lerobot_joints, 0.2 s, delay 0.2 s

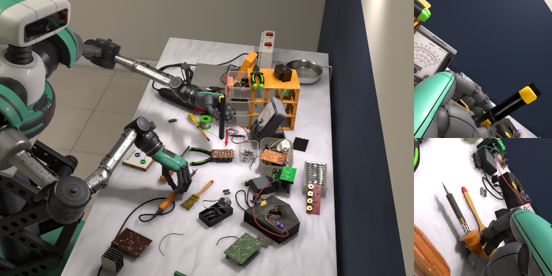R joints 74 26 -79 107 18 -96 66, 545 -44 23, 11 -28 -95, 99 3 11, 11, tips 23 40 122, 21 69 127, 4 63 127, -12 53 121, -27 57 109. L joints 44 57 -41 100 116 -3 29, 652 172 156, 36 -93 -9, -93 -36 -4, 14, tips 15 -30 125, 23 -59 125, 6 -59 125, -10 -43 56, -22 -42 50. Torso joints 153. Base. Camera 787 -1329 1181, -10 80 -59, 99 15 4
{"right_j1.pos": 74.3, "right_j2.pos": 25.7, "right_j3.pos": -79.0, "right_j4.pos": 106.7, "right_j5.pos": 17.6, "right_j6.pos": -95.9, "right_j7.pos": 66.1, "right_grip.pos": 11, "right_thumb_x.pos": 22.7, "right_thumb_y.pos": 40.2, "right_thumb_z.pos": 121.9, "right_index_x.pos": 20.7, "right_index_y.pos": 68.8, "right_index_z.pos": 127.3, "right_middle_x.pos": 3.5, "right_middle_y.pos": 63.3, "right_middle_z.pos": 127.0, "right_ring_x.pos": -12.1, "right_ring_y.pos": 52.7, "right_ring_z.pos": 121.0, "right_little_x.pos": -27.1, "right_little_y.pos": 56.7, "right_little_z.pos": 108.7, "left_j1.pos": 43.7, "left_j2.pos": 56.9, "left_j3.pos": -40.9, "left_j4.pos": 99.5, "left_j5.pos": 116.4, "left_j6.pos": -2.7, "left_j7.pos": 29.5, "left_grip.pos": 15, "left_thumb_x.pos": 14.8, "left_thumb_y.pos": -30.2, "left_thumb_z.pos": 124.9, "left_index_x.pos": 23.4, "left_index_y.pos": -59.2, "left_index_z.pos": 125.2, "left_middle_x.pos": 5.8, "left_middle_y.pos": -59.4, "left_middle_z.pos": 125.0, "left_ring_x.pos": -10.2, "left_ring_y.pos": -42.7, "left_ring_z.pos": 55.5, "left_little_x.pos": -21.9, "left_little_y.pos": -41.6, "left_little_z.pos": 50.4, "t1.pos": 153.3, "forward.pos": 0.0, "left.pos": 0.0, "turn_left.pos": 0.0}

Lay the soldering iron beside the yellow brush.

{"right_j1.pos": 74.0, "right_j2.pos": 25.9, "right_j3.pos": -79.2, "right_j4.pos": 106.8, "right_j5.pos": 17.4, "right_j6.pos": -95.7, "right_j7.pos": 66.3, "right_grip.pos": 0, "right_thumb_x.pos": 22.7, "right_thumb_y.pos": 45.2, "right_thumb_z.pos": 119.9, "right_index_x.pos": 20.7, "right_index_y.pos": 63.8, "right_index_z.pos": 126.3, "right_middle_x.pos": 3.5, "right_middle_y.pos": 62.3, "right_middle_z.pos": 126.0, "right_ring_x.pos": -12.6, "right_ring_y.pos": 51.9, "right_ring_z.pos": 120.0, "right_little_x.pos": -27.0, "right_little_y.pos": 56.7, "right_little_z.pos": 108.7, "left_j1.pos": 43.8, "left_j2.pos": 56.9, "left_j3.pos": -40.9, "left_j4.pos": 99.5, "left_j5.pos": 116.4, "left_j6.pos": -2.7, "left_j7.pos": 29.5, "left_grip.pos": 0, "left_thumb_x.pos": 15.2, "left_thumb_y.pos": -40.9, "left_thumb_z.pos": 122.3, "left_index_x.pos": 22.6, "left_index_y.pos": -54.5, "left_index_z.pos": 123.6, "left_middle_x.pos": 5.8, "left_middle_y.pos": -54.4, "left_middle_z.pos": 123.0, "left_ring_x.pos": -10.3, "left_ring_y.pos": -43.0, "left_ring_z.pos": 55.2, "left_little_x.pos": -21.5, "left_little_y.pos": -41.6, "left_little_z.pos": 50.4, "t1.pos": 153.4, "forward.pos": 0.0, "left.pos": 0.0, "turn_left.pos": 0.0}
